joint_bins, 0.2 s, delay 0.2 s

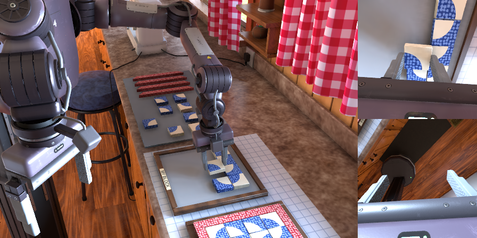R joints -22 140 24 102 -71 43 130, 469 -337 360, 0 0 -100, 0 -100 0, 110. L joints 81 36 -100 85 -74 -11 88, 525 197 60, 7 6 -100, 76 64 9, 49. Torso joints 908. Base. Camera 826 -625 762, -39 76 -53, 90 44 -2

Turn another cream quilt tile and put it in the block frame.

128 128 128 128 128 128 128 255 128 127 128 127 128 128 128 99 128 128 128 128
